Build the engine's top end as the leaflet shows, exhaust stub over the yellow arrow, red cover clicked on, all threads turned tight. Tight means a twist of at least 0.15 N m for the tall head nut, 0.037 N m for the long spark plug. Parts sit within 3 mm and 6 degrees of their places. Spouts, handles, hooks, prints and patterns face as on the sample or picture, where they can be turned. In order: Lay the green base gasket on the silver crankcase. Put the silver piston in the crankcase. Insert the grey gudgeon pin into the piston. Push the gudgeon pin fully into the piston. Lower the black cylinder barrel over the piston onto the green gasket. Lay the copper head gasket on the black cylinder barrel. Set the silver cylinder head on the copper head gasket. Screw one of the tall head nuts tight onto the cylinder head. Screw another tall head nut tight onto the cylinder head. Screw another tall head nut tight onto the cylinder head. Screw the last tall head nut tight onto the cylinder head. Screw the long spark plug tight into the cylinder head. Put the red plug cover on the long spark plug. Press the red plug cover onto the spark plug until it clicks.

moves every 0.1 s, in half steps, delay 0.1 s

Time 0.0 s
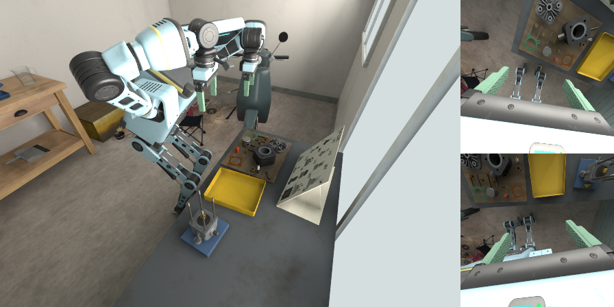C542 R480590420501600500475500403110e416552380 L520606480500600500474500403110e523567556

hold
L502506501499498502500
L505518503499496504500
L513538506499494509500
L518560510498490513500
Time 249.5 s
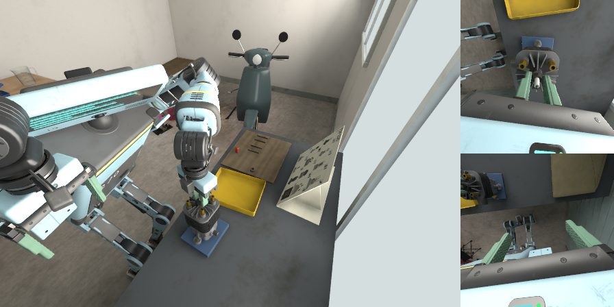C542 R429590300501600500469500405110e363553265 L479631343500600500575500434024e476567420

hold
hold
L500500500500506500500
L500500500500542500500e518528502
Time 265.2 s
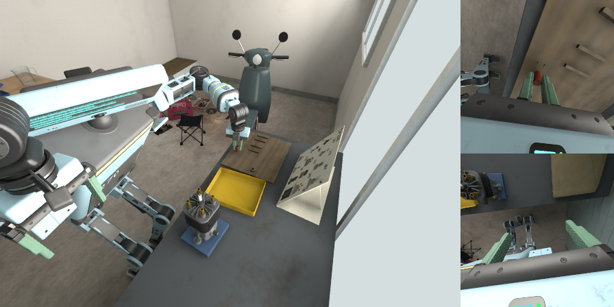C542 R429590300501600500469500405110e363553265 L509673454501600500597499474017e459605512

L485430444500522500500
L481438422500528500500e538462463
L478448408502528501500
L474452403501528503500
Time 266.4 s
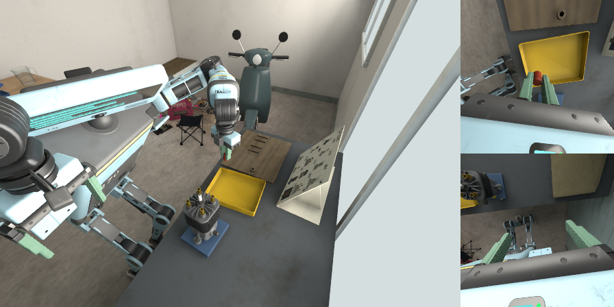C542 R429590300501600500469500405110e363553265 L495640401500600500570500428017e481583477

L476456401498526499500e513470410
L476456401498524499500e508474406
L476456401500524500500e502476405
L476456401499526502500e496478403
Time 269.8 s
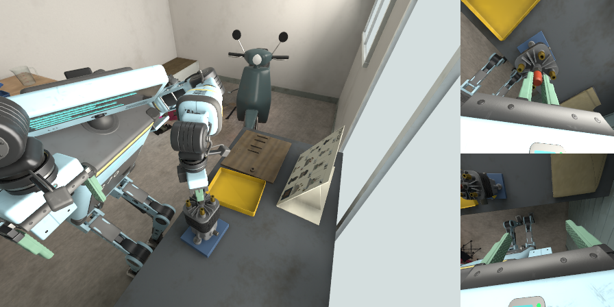C542 R429590300501600500469500405110e363553265 L478625343500600500526500403024e480575420

hold
L500496500
L500488500
L500478500e492484502
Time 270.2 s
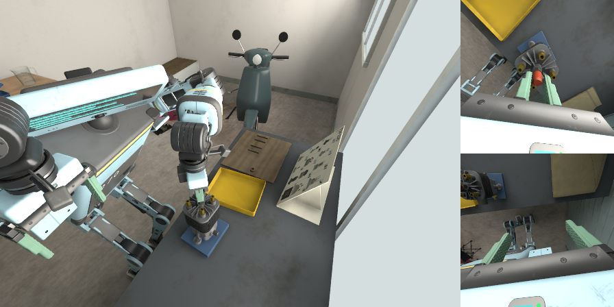C542 R429590300501600500469500405110e363553265 L478625343500600500526500403023e480575420

L500472500
L500472500
L500484500
hold
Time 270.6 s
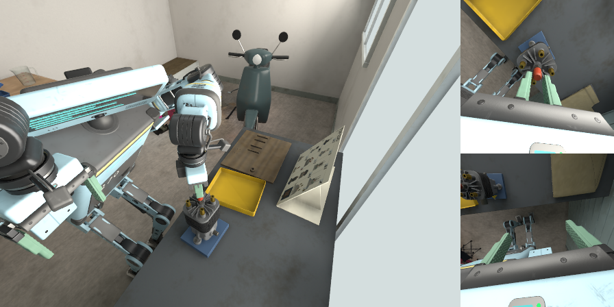C542 R429590300501600500469500405110e363553265 L478619343500600500526500403023e479572420

hold
L500500500500500500477
hold
hold
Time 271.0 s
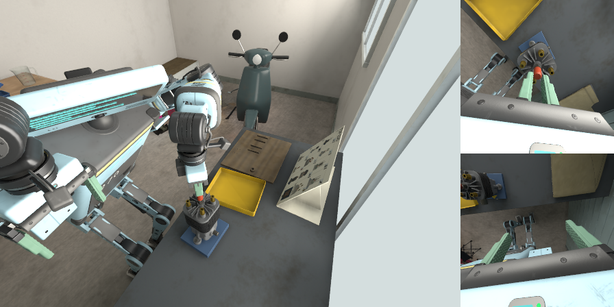C542 R429590300501600500469500405110e363553265 L478619343500600500526500403011e479572420

hold
L500502500
L500508500
L503514499
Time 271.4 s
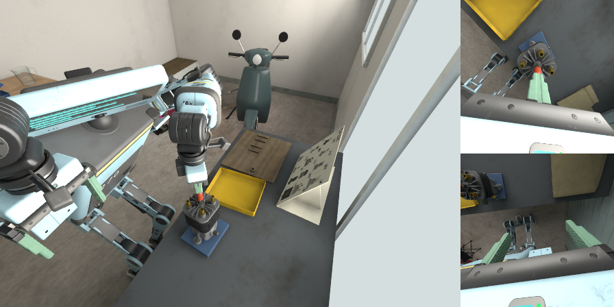C542 R429590300501600500469500405110e363553265 L478619343500600500526500403000e479572420

L503516499
L502520501
L502526501
L502532501
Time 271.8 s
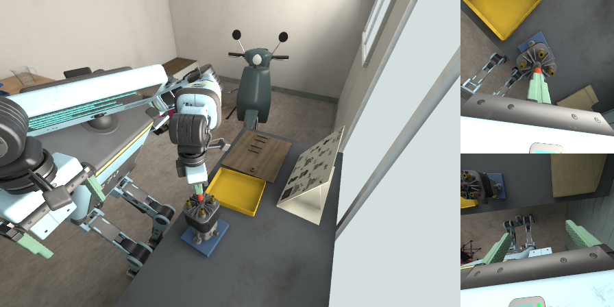C542 R429590300501600500469500405110e363553265 L478620343501600499526499403000e479572421

L502538501
L503540499
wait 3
L503530499
L503516499503500502540
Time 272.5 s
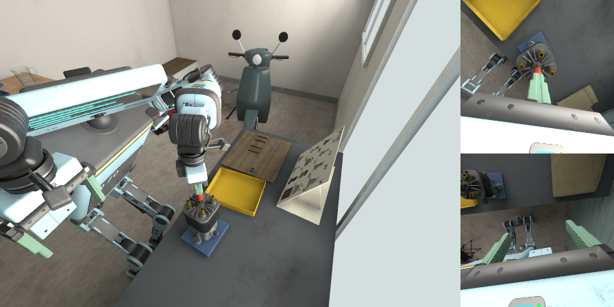C542 R428590300501600500469500405110e363553265 L478620343501600499526499403000e480573421

L506488502502500501540
L512460503500500500540e490480500
L526438508500500500534e486474503
L536440510500500500500
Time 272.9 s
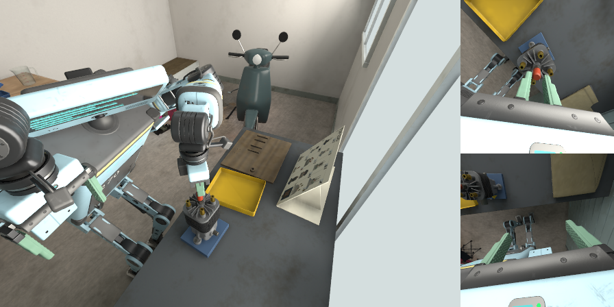C542 R429590300500600500469500405110e363553265 L480617344500600500526500403031e479571421

L535458509
L524476507
L511490502
L503496499
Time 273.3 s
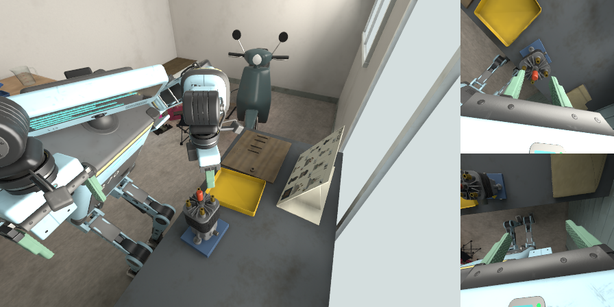C542 R429590300501600500469500405110e363553265 L486607346500600500526500403050e477569421

L500500500
hold
hold
hold
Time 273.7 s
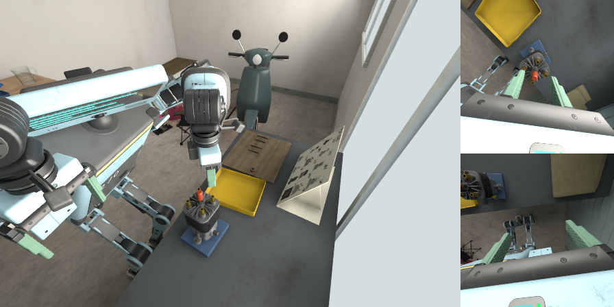C542 R429590300501600500469500405110e363553265 L487606346500600500526500403050e477569421

hold
hold
hold
hold
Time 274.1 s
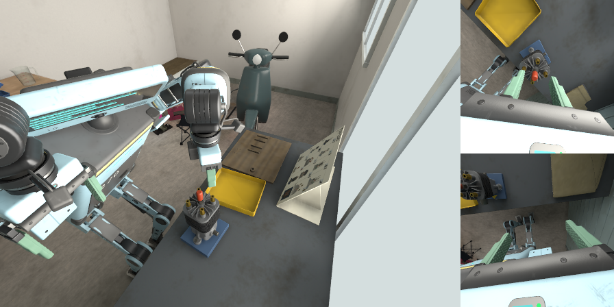C542 R429590300501600500469500405110e363553265 L487607346500600500526500403050e477569421

hold
hold
hold
hold
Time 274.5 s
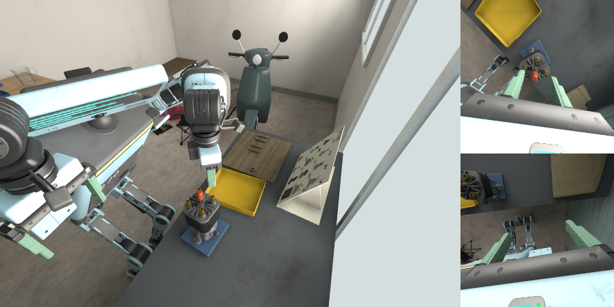C542 R429590300501600500469500405110e363553265 L487607346500600500526500403050e477569421

done
